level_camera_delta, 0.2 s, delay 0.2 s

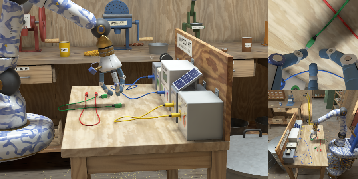R -75 412 1685, 21 98 5, -29 1 96, 26, tips 0 -21 147, 18 11 146, -18 11 147. Base. Camera 474, 0 23 97, 100 1 0

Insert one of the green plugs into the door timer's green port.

R500514495500500500503t500498500i501501500m499500500 B500500500
